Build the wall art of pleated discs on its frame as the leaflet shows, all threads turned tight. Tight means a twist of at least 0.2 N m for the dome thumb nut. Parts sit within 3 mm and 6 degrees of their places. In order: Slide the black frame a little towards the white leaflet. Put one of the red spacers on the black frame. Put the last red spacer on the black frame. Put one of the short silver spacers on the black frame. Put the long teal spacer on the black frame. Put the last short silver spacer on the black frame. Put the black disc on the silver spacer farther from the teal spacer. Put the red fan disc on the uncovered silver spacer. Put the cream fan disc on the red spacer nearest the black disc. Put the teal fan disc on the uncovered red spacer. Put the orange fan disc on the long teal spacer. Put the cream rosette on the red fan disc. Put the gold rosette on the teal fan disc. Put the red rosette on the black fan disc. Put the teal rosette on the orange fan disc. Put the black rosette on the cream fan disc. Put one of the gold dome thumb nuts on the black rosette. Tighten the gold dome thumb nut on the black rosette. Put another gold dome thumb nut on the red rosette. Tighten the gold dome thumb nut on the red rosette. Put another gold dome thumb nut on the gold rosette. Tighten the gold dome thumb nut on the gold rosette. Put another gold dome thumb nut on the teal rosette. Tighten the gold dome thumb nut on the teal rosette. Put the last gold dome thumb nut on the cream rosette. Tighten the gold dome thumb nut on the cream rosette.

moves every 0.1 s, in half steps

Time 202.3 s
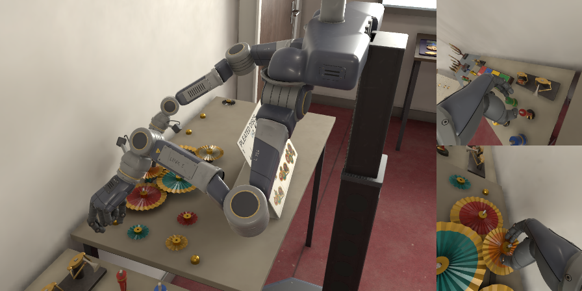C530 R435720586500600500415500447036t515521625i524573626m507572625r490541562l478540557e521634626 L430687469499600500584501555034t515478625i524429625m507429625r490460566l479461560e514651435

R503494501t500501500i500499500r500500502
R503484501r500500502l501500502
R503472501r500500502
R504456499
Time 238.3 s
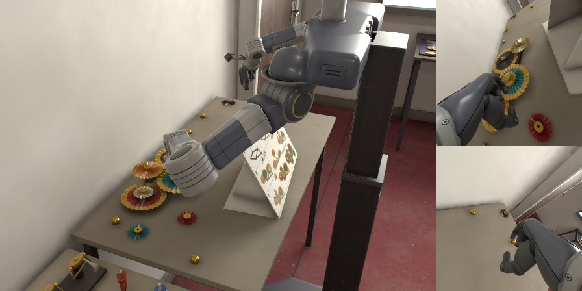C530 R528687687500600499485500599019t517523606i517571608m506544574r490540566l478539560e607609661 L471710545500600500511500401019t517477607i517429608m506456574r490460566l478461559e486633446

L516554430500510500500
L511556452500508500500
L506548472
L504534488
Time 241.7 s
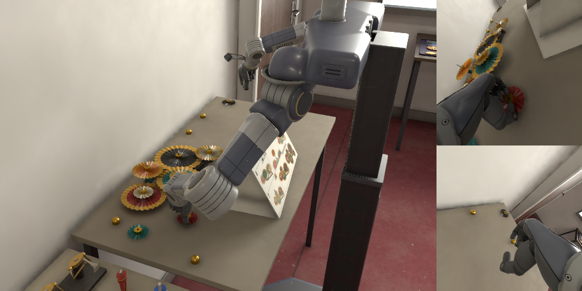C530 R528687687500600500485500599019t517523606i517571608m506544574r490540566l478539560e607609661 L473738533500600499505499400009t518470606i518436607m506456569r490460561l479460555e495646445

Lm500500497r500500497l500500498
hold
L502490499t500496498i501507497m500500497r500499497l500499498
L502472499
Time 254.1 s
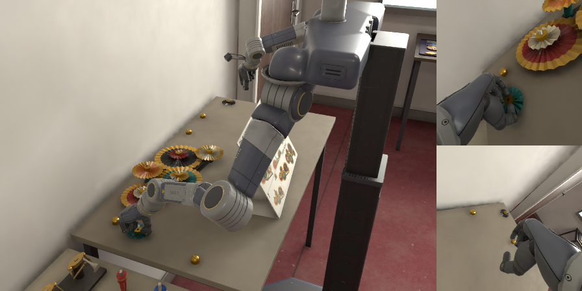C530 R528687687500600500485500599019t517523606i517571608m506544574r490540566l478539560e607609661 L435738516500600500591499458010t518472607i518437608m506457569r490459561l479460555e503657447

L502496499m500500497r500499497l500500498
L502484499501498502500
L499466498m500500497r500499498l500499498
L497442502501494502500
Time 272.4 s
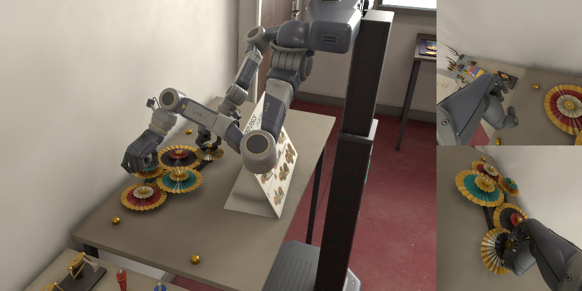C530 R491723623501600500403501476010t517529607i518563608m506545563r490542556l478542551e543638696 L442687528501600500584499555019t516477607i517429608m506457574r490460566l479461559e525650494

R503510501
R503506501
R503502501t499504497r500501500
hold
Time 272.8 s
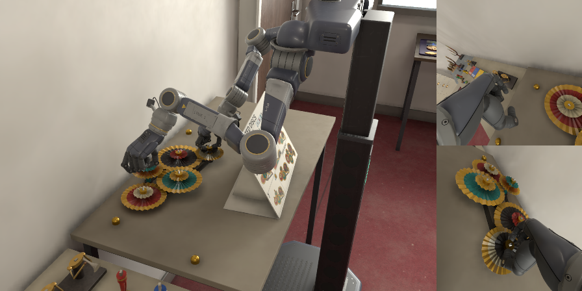C530 R491725623501600500403501476010t517529607i518563608m506545563r490542556l478542551e544640696 L442687528501600500584499555019t516477607i517429608m506457574r490460566l479461559e525650494

hold
Re508512502
Re528536506
Re544556505
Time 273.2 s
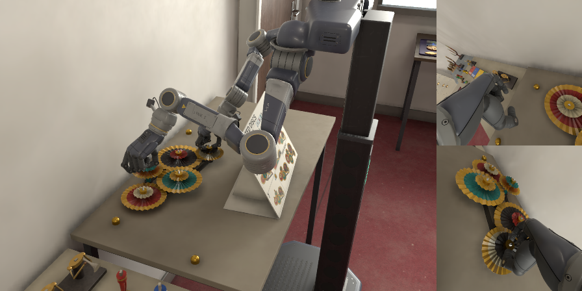C530 R491725623501600500403501476010t517529606i518563608m506545563r490543556l478542551e546643696 L442687528501600500584499555019t516477607i517429608m506457574r490460566l479461559e525650494

Re550564500
Re552564495
Re552562488
Re553560482
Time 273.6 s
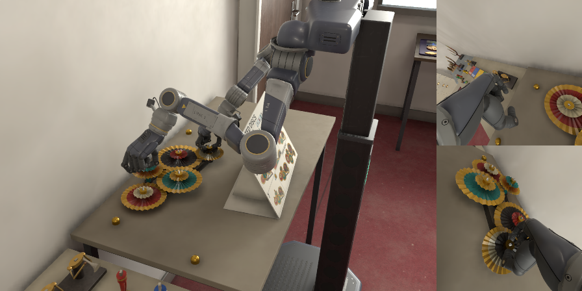C530 R491725623501600500403501476010t517529606i518563608m506545563r490543556l478542551e558657695 L442687528501600500584499555019t516477607i517429608m506457574r490460566l479461559e525650494

Re553560475
Rt500503498i501494498e550556470
R502502503t500501499i500497499e533536478
Rt500499500i500501500
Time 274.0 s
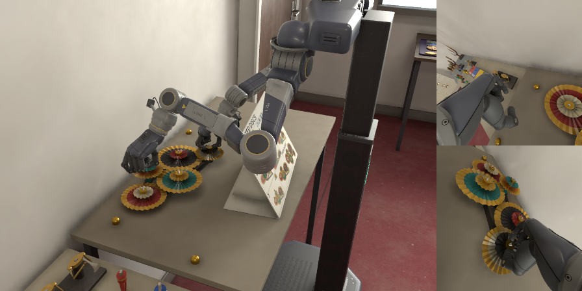C530 R491725623501600500403501476010t517529606i518563608m506545563r490543556l478542551e567668690 L442687528501600500584499555019t516477607i517429608m506457574r490460566l479461559e525650494

R501500502t500498500i500502500
R501500502t500496501i500503500
Rt499495501i499504500
Rt499492501i499509500m500499504r500498504l500499503
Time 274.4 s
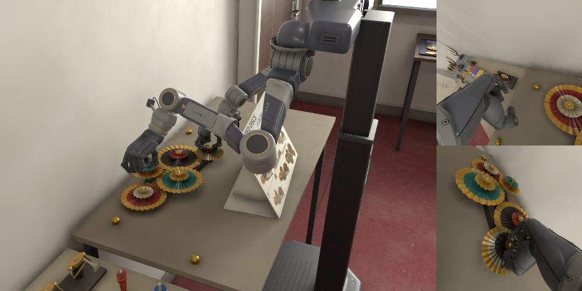C530 R491725623501600500403501476014t517526607i518566607m506545563r490543556l478542551e568668690 L442687528501600500584499555019t516477607i517429608m506457574r490460566l479461559e525650494

Rt499492501i498509500m500498507r500499504
Rt500493500i499508500m500498507r500498507l501498506
Rt500495499i499505500m500500506l500499503
Rt501498500i500502501m500501505r500499506l501499505
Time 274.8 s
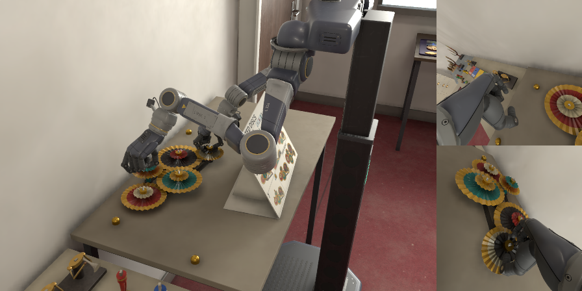C530 R491725623501600500403501476025t516519606i516575607m506543571r490541563l478540556e567668690 L442687528501600500584499555019t516477607i517429608m506457574r490460566l479461559e525650494

Rt500501500i500499501
R503500501t500505500i500495500m500500499r499500500l501500501
R503488501t500507499i501493499m500500497r500500497l500500497
R503470501499500503500
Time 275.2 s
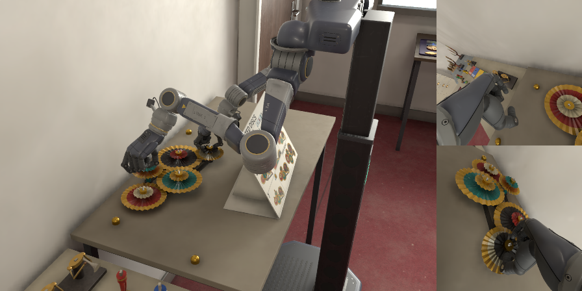C530 R491724623501600500403501476020t516522606i517571607m506544572r490540564l479540557e567668690 L442687528501600500584499555019t516477607i517429608m506457574r490460566l479461559e525650494

R504444502t501499500i500502501m500500502r500500502l500499502
R506422501500498500500t500497501r500500502l500500502
R508408502500496500500r500500502l500500502e474468522
R511400505500492500500r500500501l500500501e473460528
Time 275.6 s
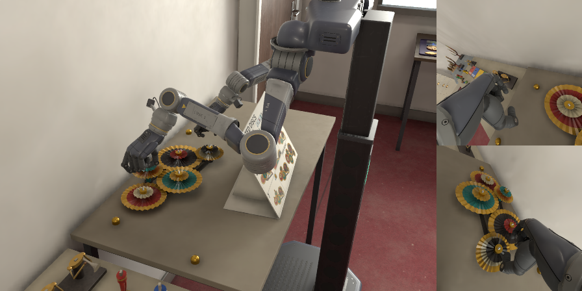C530 R492708623500600500403499474021t516522607i517572608m506543574r490540565l478539558e565664694 L442687528501600500584499555019t516477607i517429608m506457574r490460566l479461559e525650494

R515396512500490500500e479456530
R522398519500486500500e486454533
R528404532500482500500
R532410546500480500500
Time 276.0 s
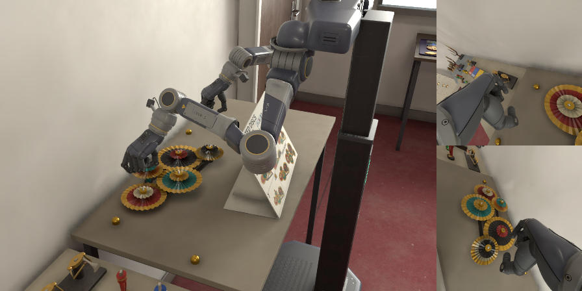C530 R496686627499600500407499464022t516521607i517573608m506544574r490540566l478539559e563654701 L442687528501600500584499555019t516477607i517429608m506457574r490460566l479461559e525650494

R535422561500478500500
R537436574501478497500
R537450586499478498500
R537464593500478500500e586476539
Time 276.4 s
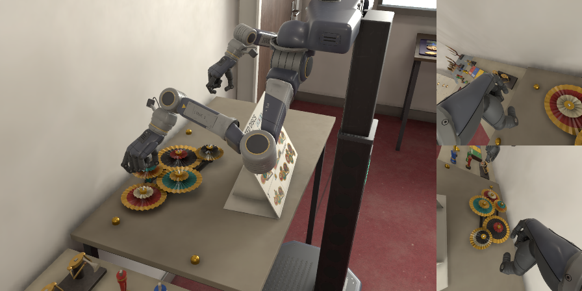C530 R503671643499600500414500449022t516521607i517573608m506544574r490540566l478539559e575647712 L442687528501600500584499555019t516477607i517429608m506457574r490460566l479461559e525650494

R539476596500480500500e589482530
R539484599499480498500
R539492599499480498500
R537500600502482499500
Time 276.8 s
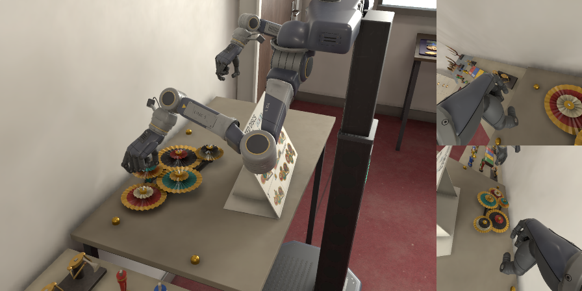C530 R510668662500600500421499438022t516521607i517573608m506544574r490540566l478539559e594645716 L442687528501600500584499555019t516477607i517429608m506457574r490460566l479461559e525650494

R539508599502484499500e564500496
R539512596500484500500e556498494
R539518596500484500500
R541524595502484499500
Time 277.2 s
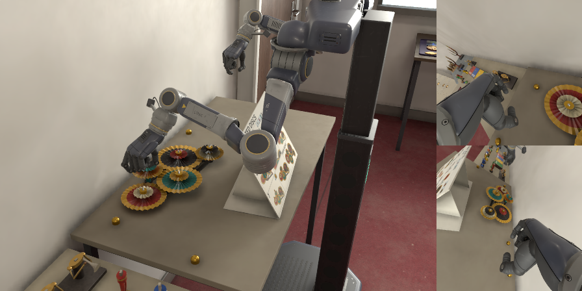C530 R520670686499600499431499428022t516521607i517573608m506544574r490540566l478539559e607646714 L442687528501600500584500555019t516477607i517429608m506457574r490460566l479461559e525650494

R542530592502484499500
R544536588502484499500e527498494
R546542585502486499500e523498495
R547548582502486499500e517502493
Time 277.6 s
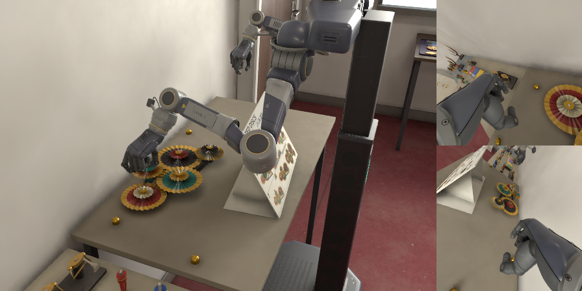C530 R528677704500600499438500421022t516521607i517573608m506544574r490540566l478539559e614646712 L442687528501600500584500555019t516477607i517429608m506457574r490460566l479461559e525650494

R548556573500486500500e514506493
R550564565501486502500e513508491
R550572554503488501500e509512489
R550578544502488499500e507514488
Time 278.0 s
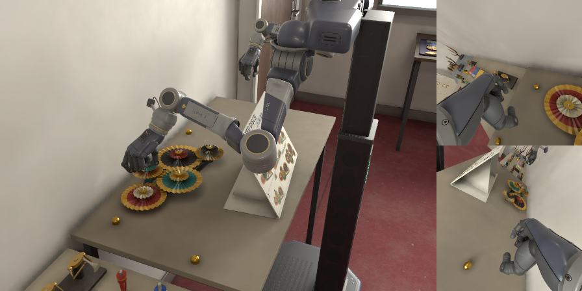C530 R540692721499600499447499415022t516521607i517573608m506544574r490540566l478539559e617648710 L442687528501600500584500555019t516477607i517429608m506457574r490460566l479461559e525650494

R550586532502488499500e506518487
R546590522502490499500e505522485
R537588512500492500500e501524483
R529580505e494530480
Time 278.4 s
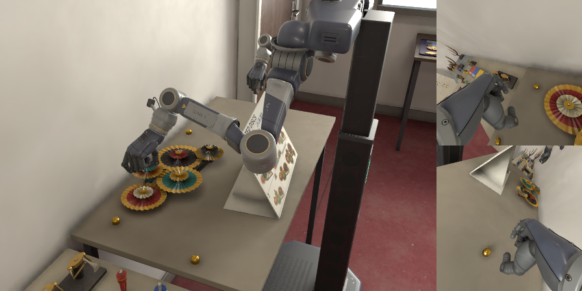C530 R549712726500600499454499411022t516521607i517573608m506544574r490540566l478539559e618653707 L442687528501600500584500555019t516477607i517429608m506457574r490460566l479461559e525650494

R520566501503498501500
R509548499503498501500
R503526498
R502508499
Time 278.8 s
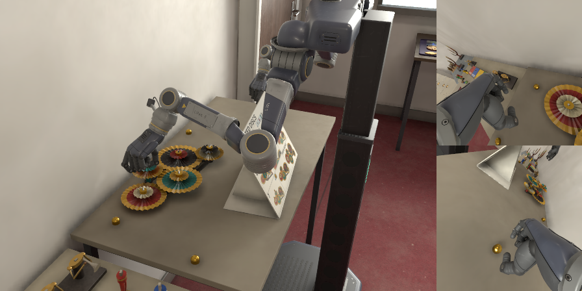C530 R552723727500600500455500410022t516521607i517573608m506544574r490540566l478539559e616657704 L442687528501600500584500555019t516477607i517429608m506457574r490460566l479461559e525650494

hold
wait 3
R501498497
hold
hold
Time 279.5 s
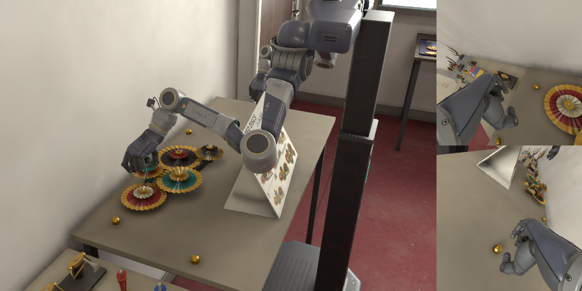C530 R552723726500600500455500410022t516521607i517573608m506544574r490540566l478539559e616658704 L442687528501600500584500555019t516477607i517429608m506457574r490460566l479461559e525650494

R502512499
R502526499499500498500
R502542496
R502550496
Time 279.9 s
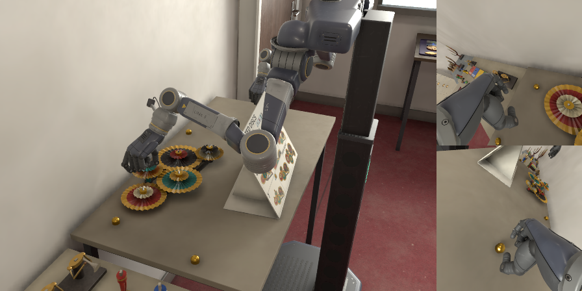C530 R552729726500600500455500411022t516521607i517573608m506544574r490540566l478539559e614659703 L442687528501600500584500555019t516477607i517429608m506457574r490460566l479461559e525650494

R503544498
R502532499
R502520499
R502514499
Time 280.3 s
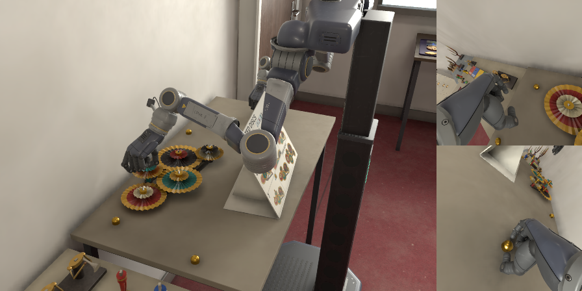C530 R552737726500600500456500410022t516521607i517573608m506544574r490540566l478539559e611661702 L442687528501600500584500555019t516477607i517429608m506457574r490460566l479461559e525650494

hold
hold
hold
Rt501509500i501492500
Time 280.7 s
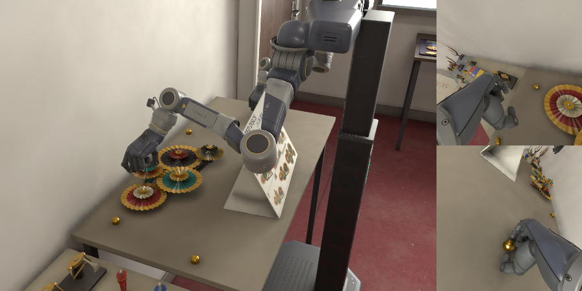C530 R552738726500600500455500410022t516521607i517573608m506544574r490540566l478539559e611662702 L442687528501600500584500555019t516477607i517429608m506457574r490460566l479461559e525650494

Rt501512500i501488500
Ri501488500
Rt500499499i500500499
Rt500499498i500498497m500500499r500500498l501500499
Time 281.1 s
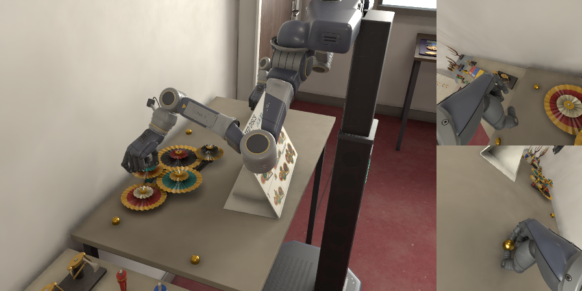C530 R552738726500600500455500410012t517528608i517566609m506544574r490540566l478539559e611661702 L442687528501600500584500555019t516477607i517429608m506457574r490460566l479461559e525650494

Rt500503497i501495496m500500497r500500497l501500497
Ri501494497
Rt501507498i501492498m500500497r500500497l501500497
Rt501507498m500500497r500500497
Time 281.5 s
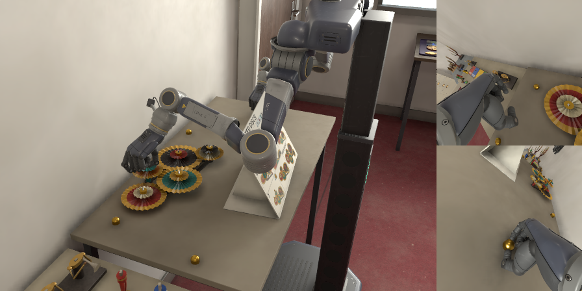C530 R552738726500600500455500410012t517528606i518565607m506544571r490540563l479539556e611662702 L442687528501600500584500555019t516477607i517429608m506457574r490460566l479461559e525650494

Rm500500497r500500497l501501498
Rt501508497i501492497m500500497r500500497l500500498
R501490497m500500497l500500498
R498474494501498502500m500500497r500501497l500500498
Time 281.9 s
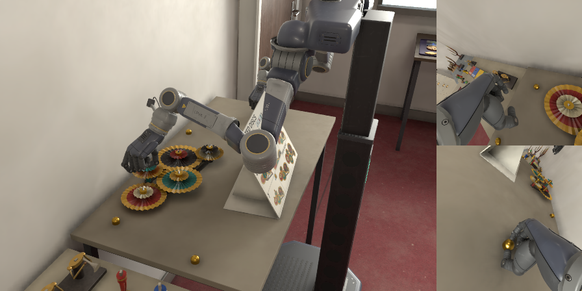C530 R552736726500600500456500410011t517528607i517565608m506544566r490540559l479539553e611661702 L442687528501600500584500555019t516477607i517429608m506457574r490460566l479461559e525650494

R490464478501496502500e516494502
R473464451500492500500m500501497l500501499e512498497
R459468427500486500500r499501499e501506494
R452472412500484500500e493510493
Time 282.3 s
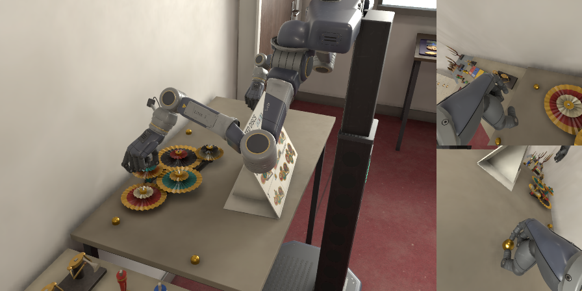C530 R545729714500600500463500407012t517528607i517565608m506545563r490541557l479540552e614662701 L442687528501600500584500555019t516477607i517429608m506457574r490460566l479461559e525650494

R447474408500484500500e484512494
R447476408500482500500r500501499l500501499e474510498
R447476405498482501500e467510500
R447478405498482501500e461508502
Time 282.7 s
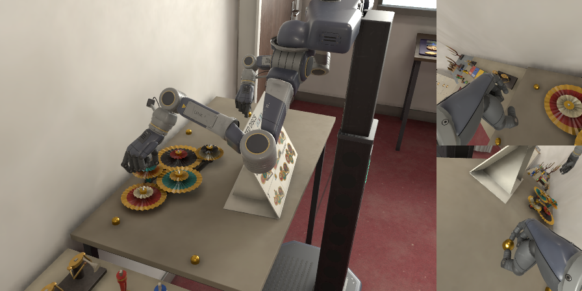C530 R532724693500600500476500403012t517528607i517565608m506545563r490542556l478541551e609664700 L442687528501600500584500555019t516477607i517429608m506457574r490460566l479461559e525650494

R448480407500484500500e453506505
R447482405500484500500e446504505
R447482405498482501500
R447482405498482501500
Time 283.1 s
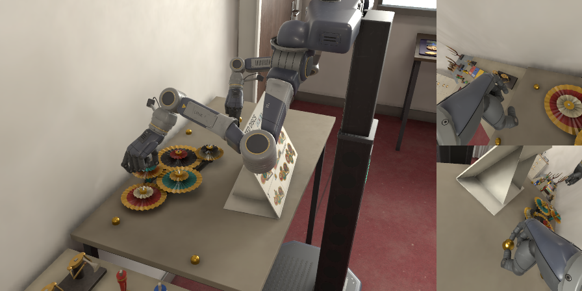C530 R522720675500600500487500401012t517528607i517565608m506545563r490542556l478541551e597665701 L442687528501600500584500555019t516477607i517429608m506457574r490460566l479461559e525650494

R446482407498482501500
R446484407501482502500e417494497
R448486407501484502500e414488492
R448486407498484501500e410488483
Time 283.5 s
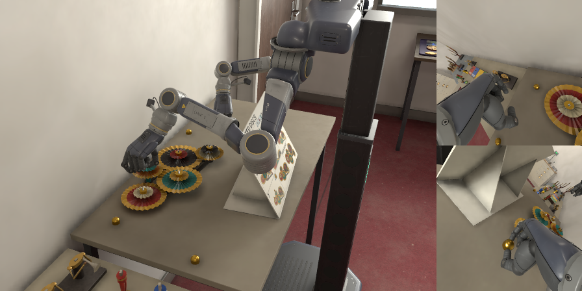C530 R508717651500600501502501400012t517528607i517565608m506545563r490542556l478541551e579664700 L442687528501600500584500555019t516477607i517429608m506457574r490460566l479461559e525650494

R447486405498482501500e406484473
R447488405498482501500e405482465
R448490410499484503500e409480457
R455494417498486501500e419480453
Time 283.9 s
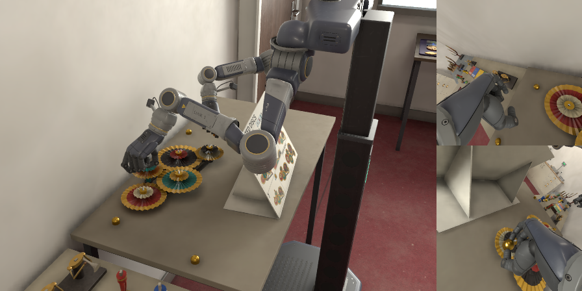C530 R496715631500600500516500401012t517528607i517565608m506545563r490542556l478541551e558660693 L442687528501600500584500555019t516477607i517429608m506457574r490460566l479461559e525650494

R463500433498488501500
R474506453499490503500
R486506471
R497502488500498500500
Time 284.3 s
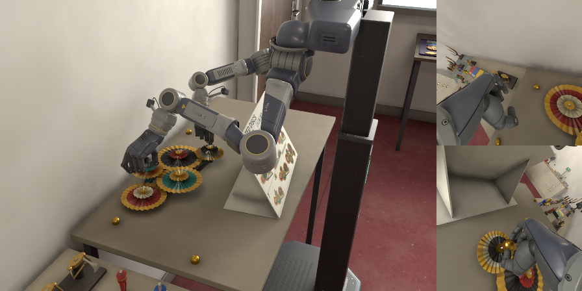C530 R490716621500600500521500402012t517528607i517565608m506545563r490542556l478541551e547657684 L442687527501600500584499555019t516477607i517429608m506457574r490460566l479461559e525650494

hold
hold
Rt500507497i502491496r500501499
hold
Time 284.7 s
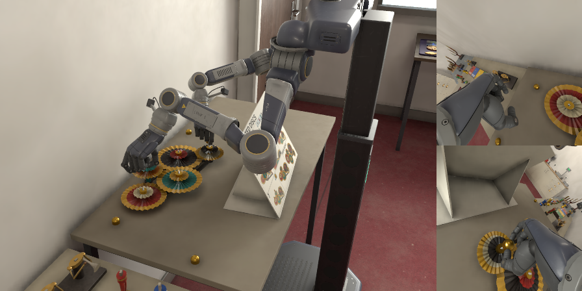C530 R491716621500600500522500402012t517528607i518565608m506545563r490543556l478541551e547657684 L442687528501600500584499555019t516477607i517429608m506457574r490460566l479461559e525650494

hold
R502498503
R503498505
hold
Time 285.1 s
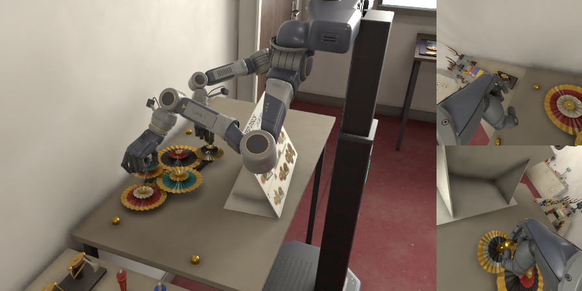C530 R491716622500600500522500402012t517528607i518565608m506545563r490543556l478541551e547657684 L442687528501600500584499555019t516477607i517429608m506457574r490460566l479461559e525650494

hold
hold
R503502501
R503506501
R503508501
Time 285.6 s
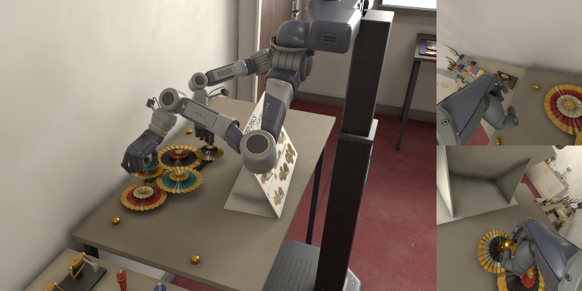C530 R491717622500600500522500402012t517528607i518565608m506545563r490543556l478541551e547657684 L442687528501600500584499555019t516477607i517429608m506457574r490460566l479461559e525650494

R503510501
R503510501
R503506501
R503504501499500503500
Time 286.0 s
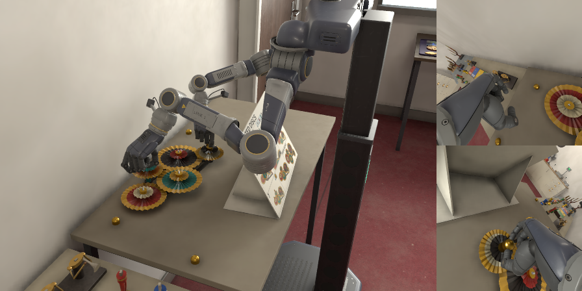C530 R490719622500600500522500402012t517528607i518565608m506545563r490543556l478541551e547658683 L442687528501600500584499555019t516477607i517429608m506457574r490460566l479461559e525650494

R503506501
R503506501500500500500
R503506501
R503504501
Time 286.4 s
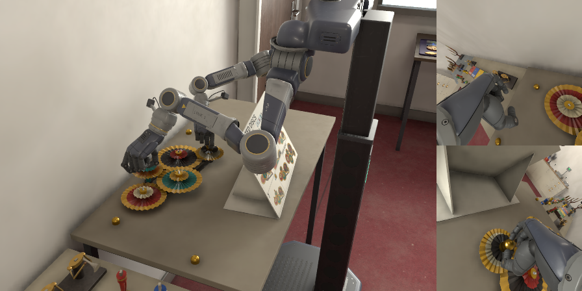C530 R491721622500600500522500402012t517528607i518565608m506545563r490543556l478541551e548659683 L442687528501600500584499555019t516477607i517429608m506457574r490460566l479461559e525650494

R503504501
hold
R503498501
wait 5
R503498501500508500500
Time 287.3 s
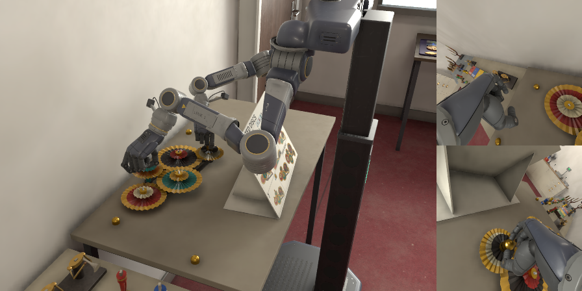C530 R490721622500600500522500402012t517528607i518565608m506545563r490543556l478541551e548659683 L442687528501600500584499555019t516477607i517429608m506457574r490460566l479461559e525650494

R504500502500546500500
R503500505501586502500
R506500506500600500500
R505500504500600500500
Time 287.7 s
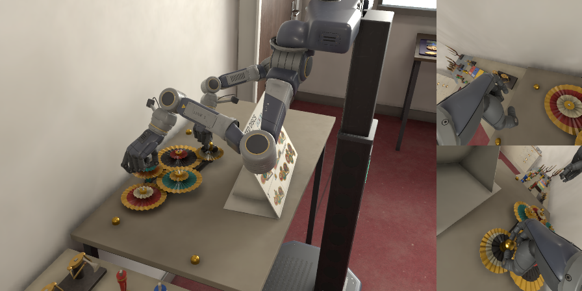C530 R491721622500600501479501402011t516528607i518565608m506545563r490543556l478541551e562667687 L442687528501600500584499555019t516477607i517429608m506457574r490460566l479461559e525650494

R505500504500600500500
R504500502498596501500
R504498502499566503500e546534465
hold
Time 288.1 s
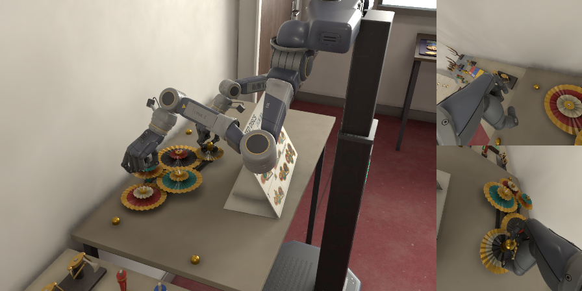C530 R491721623500600500418499443011t516528607i518565608m506545563r490543556l478541551e577676681 L442687528501600500584499555019t516477607i517429608m506457574r490460566l479461559e525650494

R501498502500506500500
R501498502500500500500t502506497i501491495
Rt502505498i501492496
R503500501500498500500t500502499i500497498
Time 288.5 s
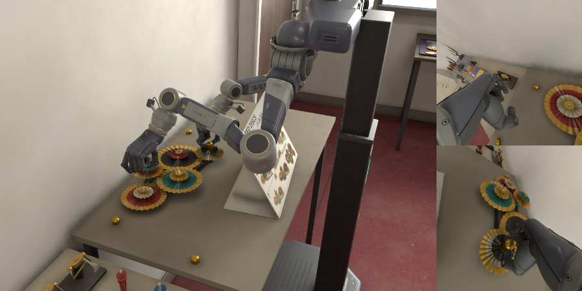C530 R491721623500600500417499444012t517528607i518564608m506545563r490543556l478541551e577677681 L442687528501600500584499555019t516477607i517429608m506457574r490460566l479461559e525650494

R503500501500494500500t499500500i500501500
R502500499502466499500t499498500i500502500
R502500499502432499500t499496500i500503500
R502500499500416500500t499495501i500503500
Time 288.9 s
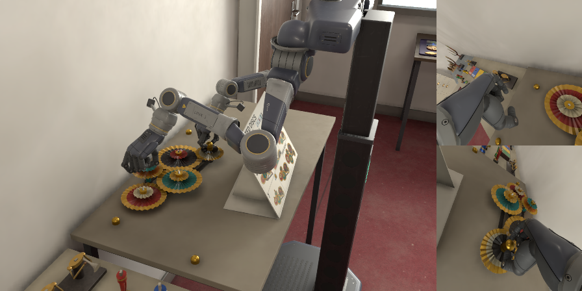C530 R491721622500600501435501424015t516526607i518567608m506545563r490543556l478541551e570671686 L442687528501600500584500555019t516477607i517429608m506457574r490460566l479461559e525650494

R500500500498414501500t500497500i500504500m500499504r500499504l500500502
R502498499498412501500m500498507l500499503
R503496498500408500500t501500499i499501500m500498507r500498507l501498506
R505496497500406500500m500500506l500499504
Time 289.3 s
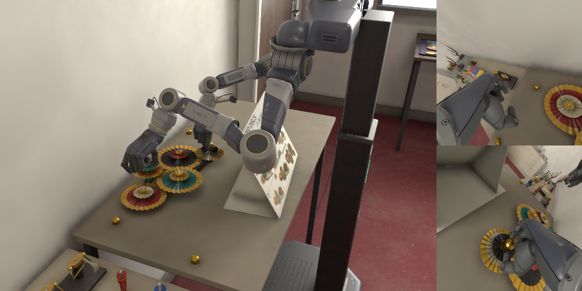C530 R491721622500600501487501401019t516523607i517571608m506543568r490542559l478541553e554661687 L442687528501600500584500555019t516477607i517429608m506457574r490460566l479461559e525650494

R505498497498408501500m500501504r500500503
R503500498500408500500m500501503r500500502l500500502
R504498499500410500500r500500502
R504498499500438500500
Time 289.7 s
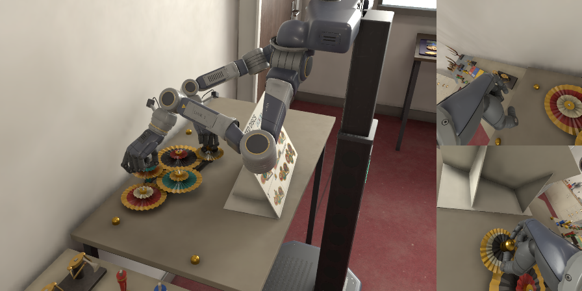C530 R491721621500600500561500421019t516523606i517571608m506543574r490541564l478540558e537653674 L442687528501600500584499555019t516477607i517429608m506457574r490460566l479461559e525650494

R503498501500476500500m500500501r500500502l501500501
Rl501500501e492490496
hold
Rl500500501
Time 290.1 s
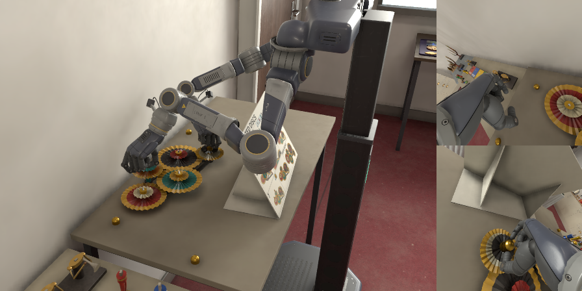C530 R491721621500600500570500428019t516523606i517571608m506543574r490541566l479539559e535650671 L442687528501600500584500555019t516477607i517429608m506457574r490460566l479461559e525650494

Rt501503500i501497500
R503500501500502500500t501511500i501489500
R503502501500504500500t500502500i500498499
R503500501500504500500t500503499i500497498m500500498r500500498l500500498
